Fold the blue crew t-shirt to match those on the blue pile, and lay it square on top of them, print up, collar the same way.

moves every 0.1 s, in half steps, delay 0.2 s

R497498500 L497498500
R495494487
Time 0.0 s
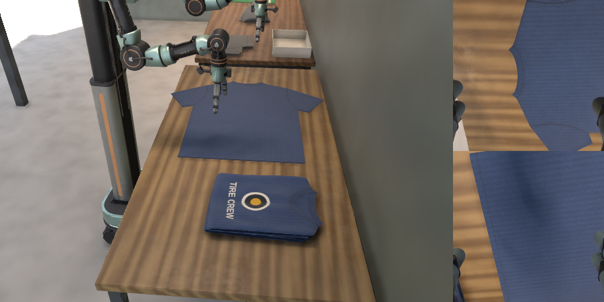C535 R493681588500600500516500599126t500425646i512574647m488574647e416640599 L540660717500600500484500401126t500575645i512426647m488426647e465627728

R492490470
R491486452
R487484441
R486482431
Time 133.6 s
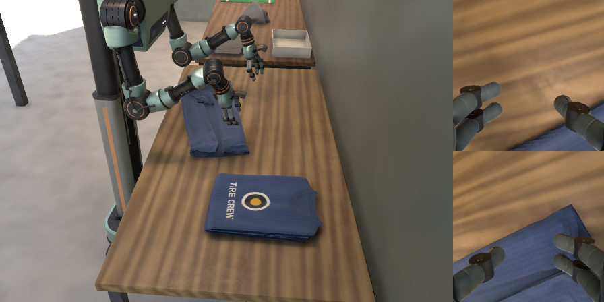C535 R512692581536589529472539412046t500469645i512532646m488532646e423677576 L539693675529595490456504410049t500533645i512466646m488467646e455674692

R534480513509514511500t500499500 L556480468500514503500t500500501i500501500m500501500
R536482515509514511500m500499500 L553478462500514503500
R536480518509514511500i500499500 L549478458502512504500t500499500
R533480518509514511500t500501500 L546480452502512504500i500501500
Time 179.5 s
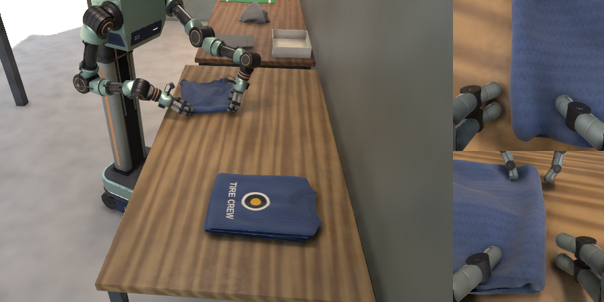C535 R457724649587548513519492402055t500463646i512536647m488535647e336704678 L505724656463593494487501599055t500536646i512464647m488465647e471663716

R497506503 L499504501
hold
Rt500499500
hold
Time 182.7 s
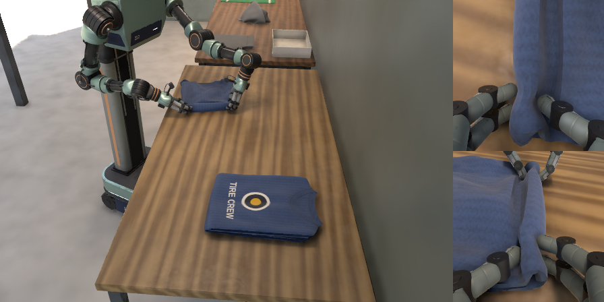C535 R456726653587548513519492402015t500485644i512517646m488517646e336703685 L505725659460592493487502599020t500518645i512481647m488481647e470668718

Rt500510496i500492497m500491497 L497502509t500480490i500517493m500517493
R499500504t500515493i500487495m500486495 L499500507499500501500t500483492m500515494
R499500504t500514494i500488496 Lt500488495i500509497m500511497
Rt500510496i500491497 Lt500491497i500507498m500509498
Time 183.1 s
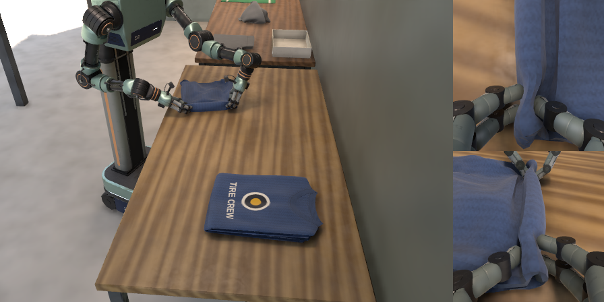C535 R456726654587548513519492402008t500489643i512514645m488514645e337702687 L505725661460591493487502599004t500510642i512489644m488488644e470670719

Rt500508497i500493498m500492497 Lt500492497i500506498m500508498
Rt500510496i500491497m500490497 Lt500489495i500509497m500510496
Rt500520490i500483493m500482493 Lt500481490i500515494m500517493
Rt500522487i500481491m500480491 Lt500479488i500518492m500519491
Rt500523486i500480491m500479490 Lt500477487i500519492m500520491
Li500519491m500520490
Lt500476486
Lm500521490
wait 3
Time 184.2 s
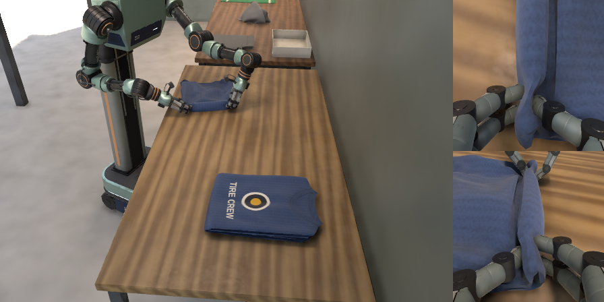C535 R456726654587548513519491402004t500491643i512512645m488512645e337702688 L505725661460591493487502599003t500509643i512489645m488489645e470670719

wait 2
R499496501 L499496501
R499484501e501486499 L499484501e503482500
R499466501e501468499 L499468501e503464500
R499450501t500519490i500483493m500482493e501456499 L497452503e501452499
R499442501t500520489m500482492e504456498 L497442503e501452499
R499446501i500482492e504458498 L497444503e501452499
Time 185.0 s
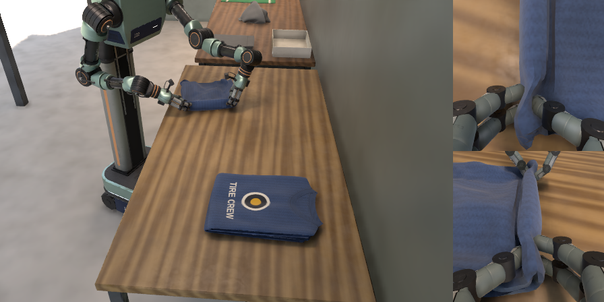C535 R456721654587548513519492402004t500491643i512512645m488512645e337699688 L505721661459591493487502599003t500509643i512489645m488490645e470667719

R499452501t500521488i500481492m500481492e504458498 L499450501e503452500
R499454501t500522487m500481491e501458499 L499454501e503452500
R499456501i500481491e501458499 L499456501e503452500
R499460501t500523487i500480491m500480491e501458499 L497460503e503452500
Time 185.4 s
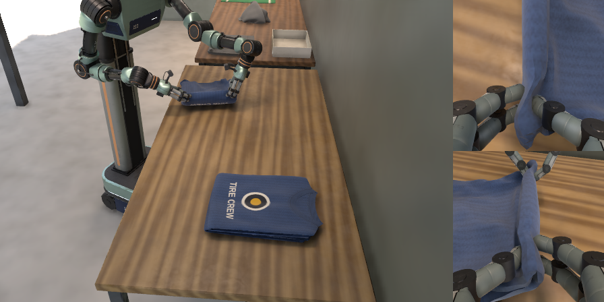C535 R456711655587548513519492402004t500491643i512512645m488511645e337690688 L505710661459591493487502599003t500509643i512489645m488490645e470657719

R499470501t500523486m500480490e501458499 L497470503e504454501
R499484501t500524486i500479490m500479490 L500484503
L500494503
hold
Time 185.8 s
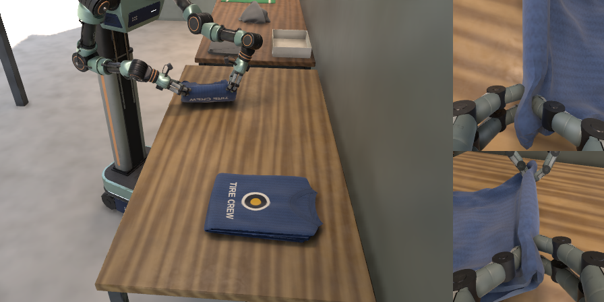C535 R456703655587548513519492402004t500491643i512512645m488511645e337679688 L505703661459591493487502599003t500509643i512489645m488490645e470647719

hold
hold
hold
hold
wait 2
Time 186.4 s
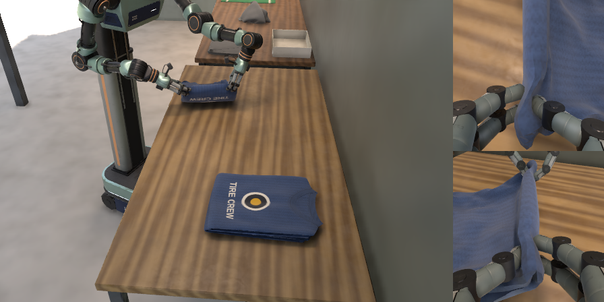C535 R456703654587548513519492402004t500491643i512512645m488511645e337680688 L505703661459591493487502599003t500509643i512489645m488490645e470647719

R499496501 L499494501
R499488501e503490497 L499486501e503484500
R499474501e501476499 L499474501e503470500
R499462501e501464499 L497462503e503458500
R497452503e501458499 L497452503e501454499
R497442503e504456498 L497442503e501452499
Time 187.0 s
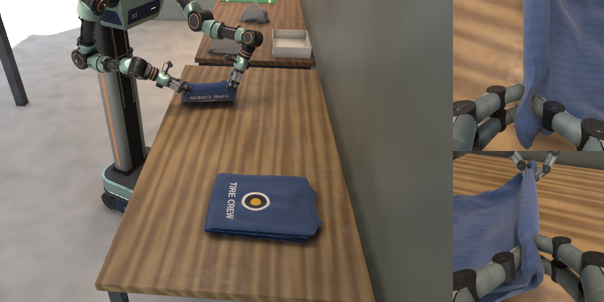C535 R456700654587548513519492402004t500491643i512512645m488511645e337677688 L505700661459591493487502599003t500509643i512489645m488490645e470645719

R499444501e504458498 L497444503e501452499
R499450501e503458497 L499448501e503450500
R499458501e503460497 L497456503e503452500
R499456501e501458499 L499454501e503452500
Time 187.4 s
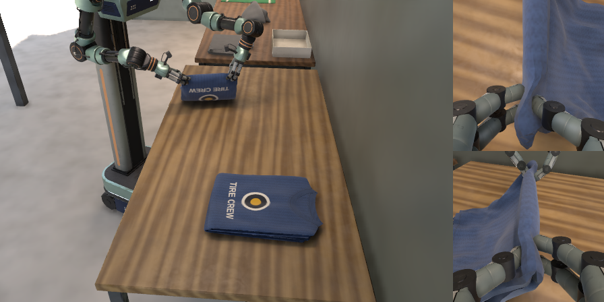C535 R456689655587548513519492402004t500491643i512512645m488511645e337668688 L505689661460591493487502599003t500509643i512489645m488490645e470636719

R499454501e503458497 L497454503e503454500
R499452501e503458497 L497452503e503452500
R499454501e503458497 L497452503e503452500
R499456501e501458499 L497454503e504452498
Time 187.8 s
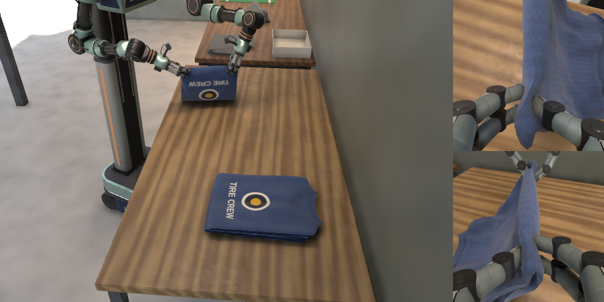C535 R456680654587548513519492402004t500491643i512512645m488511645e337659688 L505680661459591493487502599003t500509643i512489645m488490645e470627719

R499458501e501458499 L499458501e504452498
R497454503e501458499 L500456503e504450498
R497456503e501458499 L499456504e503454500
R497454503e501458499 L499452504e503452500
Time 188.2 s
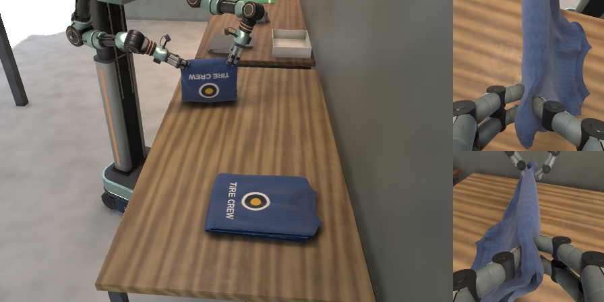C535 R456671654587548513519492402004t500491643i512512645m488511645e337650688 L505671661459591493487502599003t500509643i512489645m488490645e470618719

R499456501e503458497 L497454503e503452500
R499460501e501458496 L497460503e504450498
R499472501e501462496 L497472503e504456498
R497486503 L497484503
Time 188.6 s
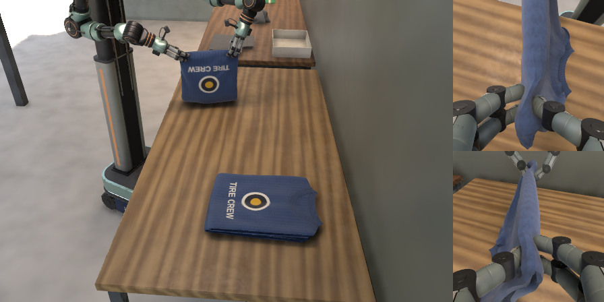C535 R456662654587548513519492402004t500491643i512512645m488511645e337641688 L505662661459591493487502599003t500509643i512489645m488490645e470609719

hold
R499496501
L499496501
hold
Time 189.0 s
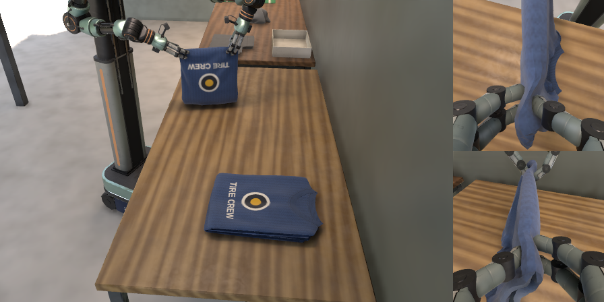C535 R456660655587548513519492402004t500491643i512512645m488511645e337636688 L505660661459591493487502599003t500509643i512489645m488490645e470604719

hold
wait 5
R500492503494498500500 L500492503494500500500
R501484501487498499500 L503484503490500499500
R506480500486498497500 L504480504486498497500
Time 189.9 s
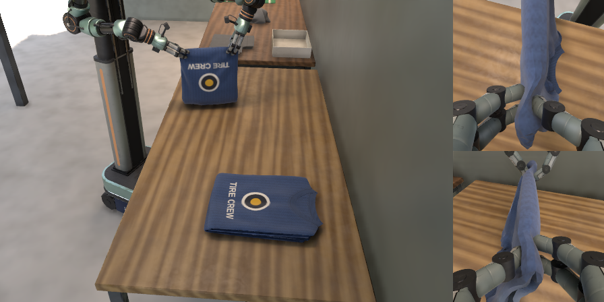C535 R456660654587548512519490402004t500491643i512512645m488511645e337636688 L505659661459591492487503599003t500509643i512489645m488490645e469605720

R507478498486500497500 L507476504486498497500
R510472498484496499500 L509474505486496497500
R513468495483494498500 L511468503483494498500
R515466493484492496500 L514466505483492498500
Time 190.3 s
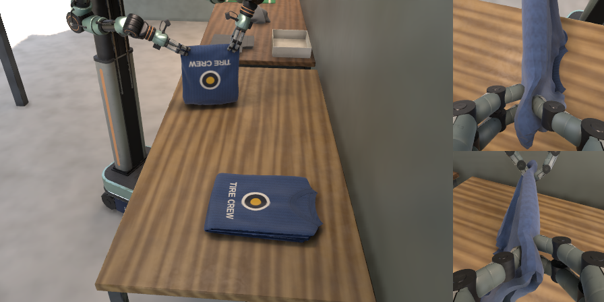C535 R458655654587548509521480404004t500491643i512512645m488511645e341636692 L507655661461590482485513598003t500509643i512489645m488490645e468609722

R518462490484492496500 L517462505483492498500i500520491
R522460488483492498500 L517460505484492499500
R522462488484492496500 L517462505486492497500
R522466488487490496500 L519466507487490496500
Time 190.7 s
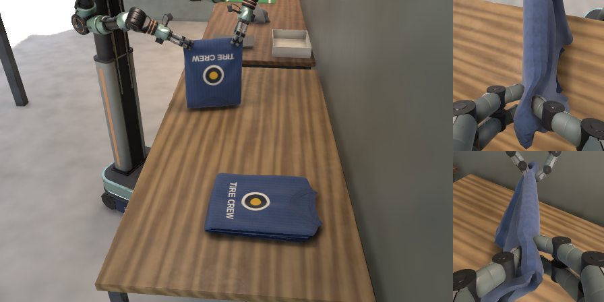C535 R462648651588547508525468409004t500491643i512512645m488511645e347638690 L510648661464588469480525595003t500509643i512489645m488489645e468612726

R524468484489486497500 L517468508489486497500i500520490
R525472483491484497500 L517472508490484499500
R525472480491482497500 L517472508491484497500
R528474480490482496500 L517474508490484496500
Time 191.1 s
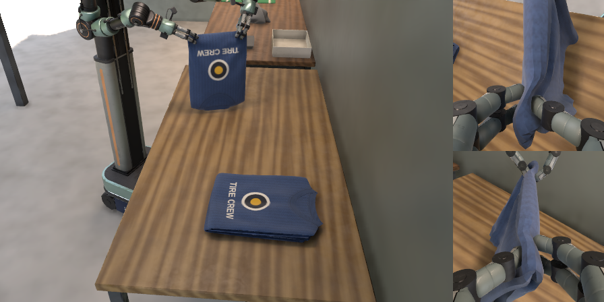C535 R467642649588546511531461414003t500491643i512512645m488511645e351641684 L514642662469586460473533591002t500509643i512489645m488489645e469614728

R529474478490482496500 L519474510490482496500
R531478480491484497500 L519478512491482497500
R531478480491484497500 L516480512491484497500
R532482481493480496500 L514484511493482496500
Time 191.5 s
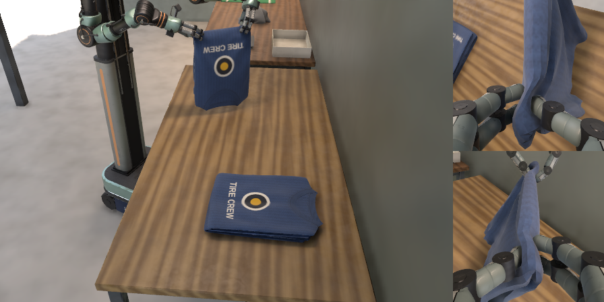C535 R473637644587545519541455421003t500491643i512512645m488511645e356644668 L518637663477584451463539584002t500509642i512489645m488489645e469616732

R535484478494478494500 L514484511493478496500
R538486475496478496500 L514486511496476496500
R538488475497478497500 L514486511497478497500
R541488475497478497500 L514488511497478497500
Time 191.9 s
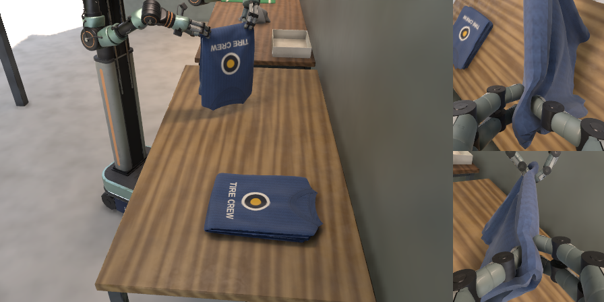C535 R481634640585544530550450429003t500491643i512511645m488510645e364643654 L522634665486582444453544577002t500508642i512489645m488489645e468619735

R542488477494476497500t500525485 L514488511496478496500
R541488478494476497500 L513490512496476496500
R539490479496478496500 L510492513494476497500
R535492481496478496500 L509492508494476497500
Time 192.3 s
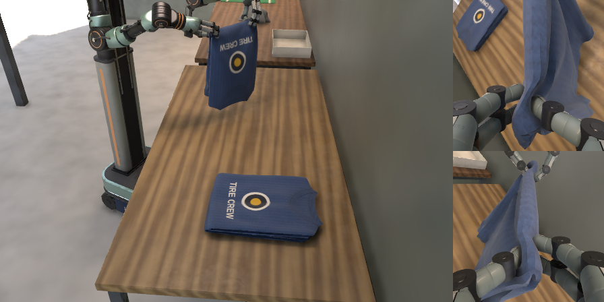C535 R490632635580543542560447440003t500491643i512511645m488510645e376640643 L526632667497581441443547567002t500508642i512489645m488489645e467622737

R532494484496478496500 L506494508497478497500
R529494487497482497500 L504494507497482497500
R528494488499486499500 L503496506499486499500
R524496490497488500500 L504498504499488499500
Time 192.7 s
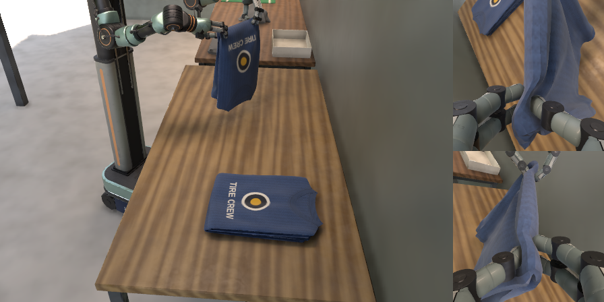C535 R497631631573542553567444452003t500491643i512511645m488510645e388635637 L528631668509579439434550556002t500508642i512489645m488489645e464625738

R524496490499488499500 L504496504499486499500
R522498491499486499500 L503496506499486499500
R520498491499486499500 L500496506500488500500
R517496494499488499500 L500498506501488499500
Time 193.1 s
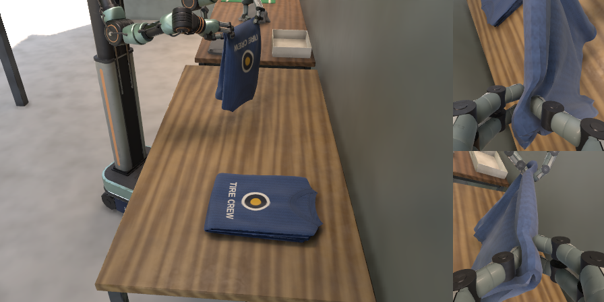C535 R504631628567542561572443460003t500491643i512511645m488510645e398629633 L530631669516578440428551547002t500508642i512489645m488489645e461626738

R515496495500490500500 L500498503500488497500
R508496500499492501500 L499498501499492499500
L497496503
hold
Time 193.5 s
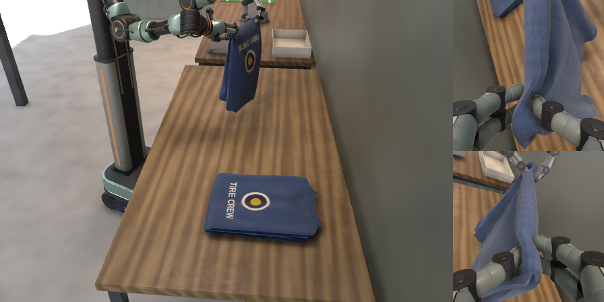C535 R507631627563542566575443465003t500490643i512511645m488510645e404624631 L530631669521578441426552542002t500508642i512489645m488489645e459627737

hold
hold
hold
hold
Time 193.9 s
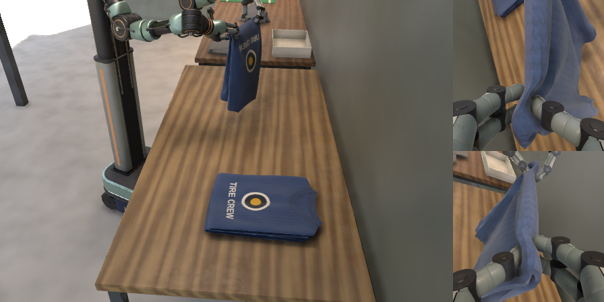C535 R507631627562543566575443466003t500490643i512511645m488510645e405624631 L530631669521578441425552542002t500508642i512489645m488489645e459627737

R499498501
hold
hold
hold
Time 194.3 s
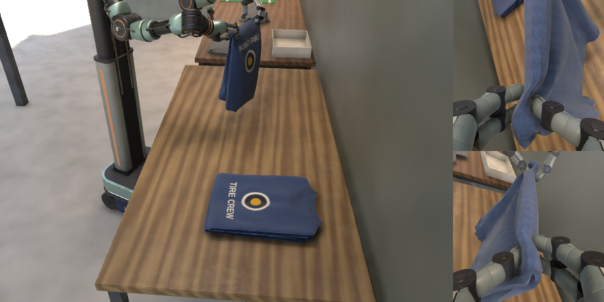C535 R507631627562543566575443466003t500490643i512511645m488510645e405624631 L530631669521578441425552542002t500508642i512489645m488489645e459627737

hold
hold
hold
hold
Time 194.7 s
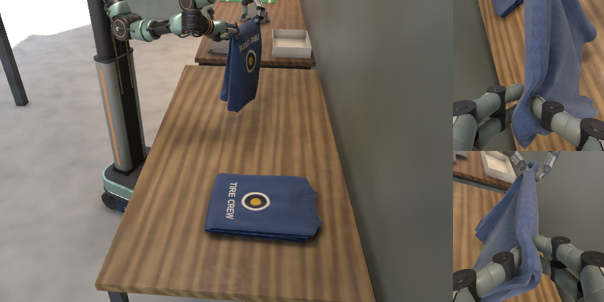C535 R507631627562543566575443466003t500490643i512511645m488510645e405624631 L530631669521578441425552542002t500508642i512489645m488489645e459627737

hold
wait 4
B501499500
B502496501
B504491503
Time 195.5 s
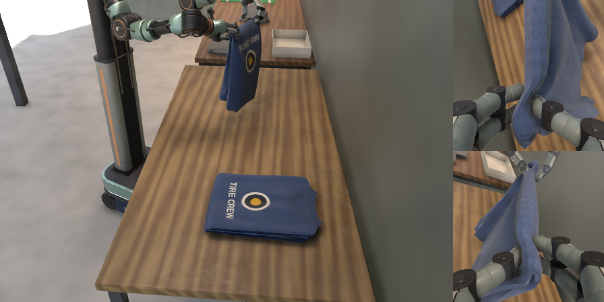C535 R507631627562543566575443466003t500490643i512511645m488510645e405624631 L530631669521578441425552542002t500508642i512489645m488489645e459627737

B506486505
R496498496 B509480506
B511475507
B513470508
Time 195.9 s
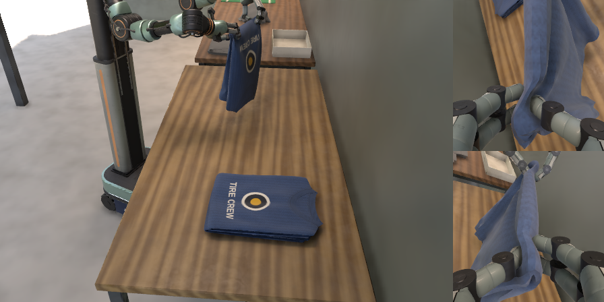C535 R508631625562543566575443467003t500490643i512511645m488510645e405624627 L531631668521578441425552541002t500508642i512489645m488489645e458627734

B515467510
B518462511
B519459512
B521454513
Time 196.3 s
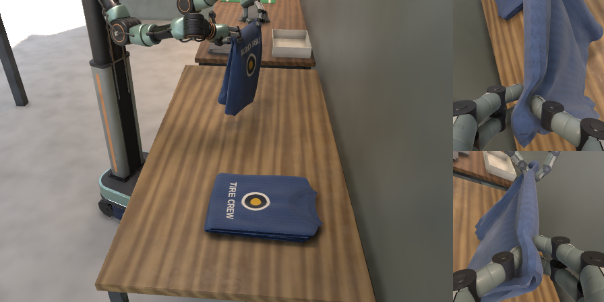C535 R509631615560543567576443468003t500490643i512511645m488510645e407624615 L531631658523578442424552540002t500508642i512489645m488489645e457627723

B523451515
B525447516
B526444517
B527441517
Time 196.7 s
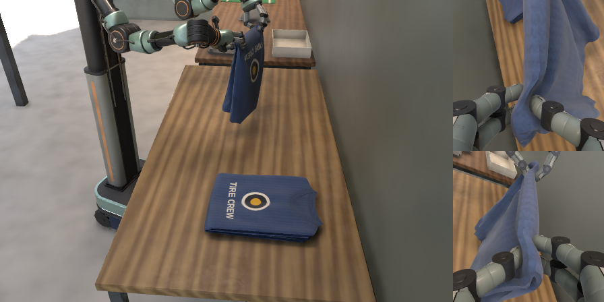C535 R512631599558543570577443471003t500490643i512511645m488510645e410624596 L532631644525578442423552537002t500508642i512489645m488489645e456627705

B529438518
B530435519
B531434520
B532431520
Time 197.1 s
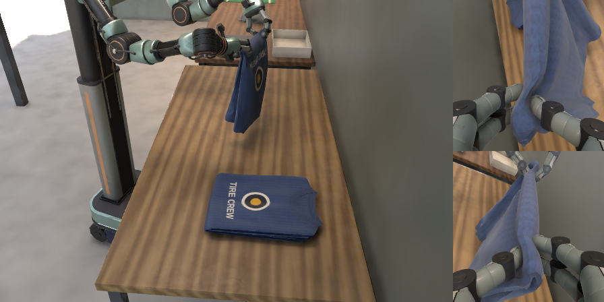C535 R516631580554543572578443475003t500490643i512511645m488510645e414624571 L535631625528578444421552533002t500508642i512489645m488489645e455627683

B533431520
B534429521
B533430521
B532430521
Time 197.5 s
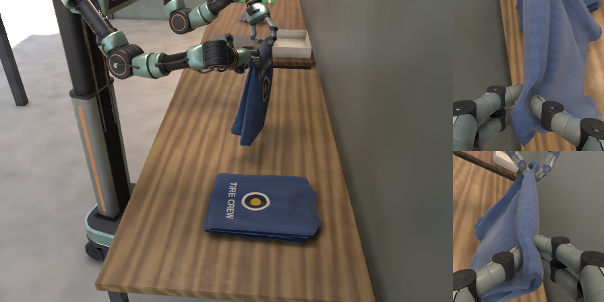C535 R523631557550543575580443480003t500490643i512511645m488510645e422624542 L538631603531578446419552528002t500508642i512489645m488489645e456627656

B534428522
B533430521
B533431520
B532432520
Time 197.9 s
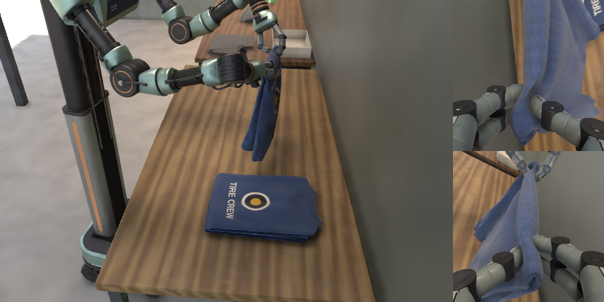C535 R531631533545543578581443485003t500490643i512511645m488510645e431624513 L544631580534578448418552523002t500508642i512489645m488489645e458627629

B531434520
B530436519
B530436519
B529438518
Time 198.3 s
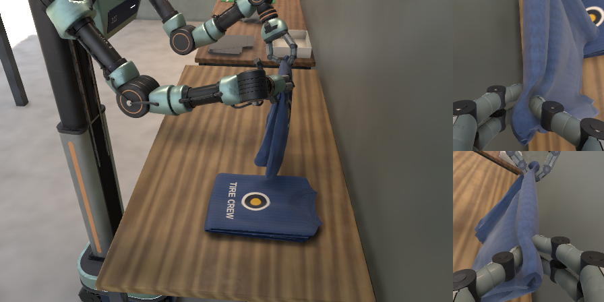C535 R541631511540543581582443489003t500490643i512510645m488510645e442624485 L551631558537578450416552518002t500508642i512489645m488489645e462627602

B526443517
B524447516
B524449516
B523451515
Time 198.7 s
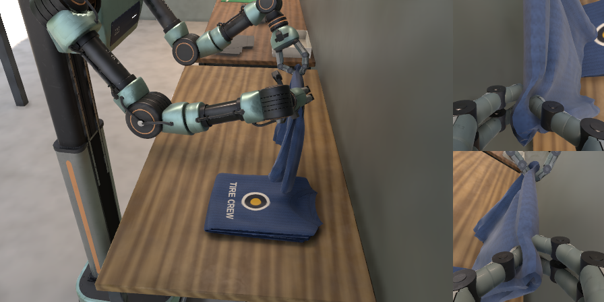C535 R552631489536542583582443494003t500490643i512510645m488510645e455624455 L559631537540578452415551514002t500508642i512489645m488489645e468627574

B520456513
B518460511
B516465510
B514469509
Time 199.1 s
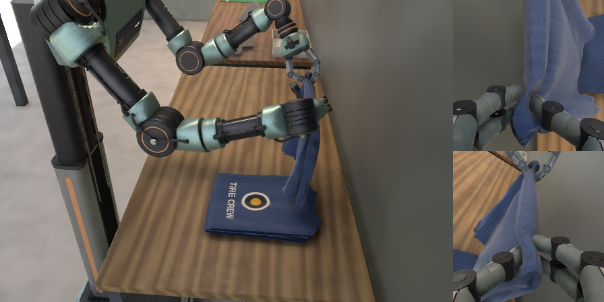C535 R560631476532543585582443497003t500490643i512510645m488510645e465624438 L565631524542578454415552510002t500508642i512489645m488489645e473627557

B512474508
B510479506
B508484505
B505489503
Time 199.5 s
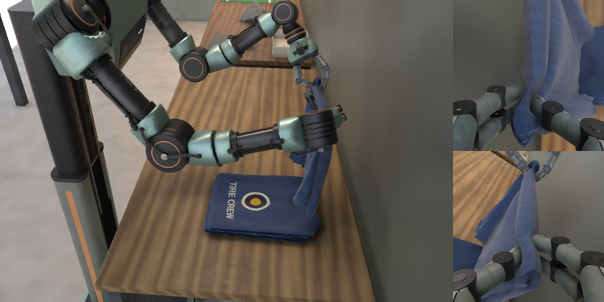C535 R564631467530543585582443499003t500490643i512510645m488510645e469624430 L568631515543578455415552508002t500508642i512489645m488489645e475627548

B502494502
hold
hold
hold
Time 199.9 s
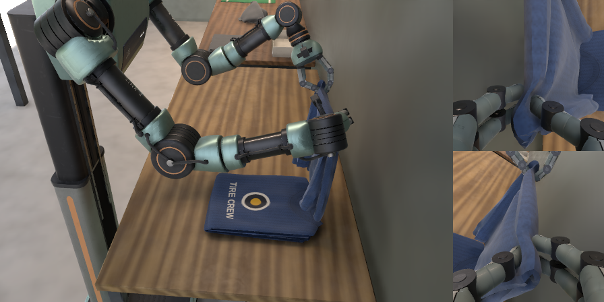C535 R567631464529543586582443500003t500490643i512510645m488510645e472624425 L570631512543578455415552507002t500508642i512489645m488489645e477627544

hold
hold
hold
hold
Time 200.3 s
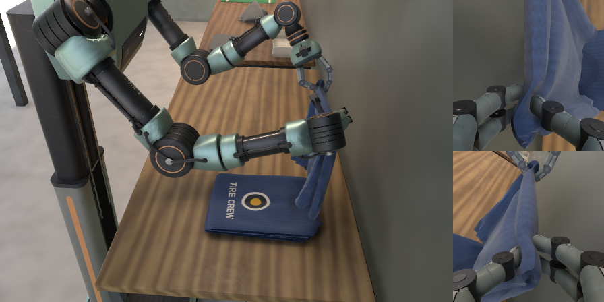C535 R566631464529543586582443500003t500490643i512510645m488510645e472624425 L570631513544578455415552507002t500508642i512489645m488489645e477627544

hold
hold
hold
hold
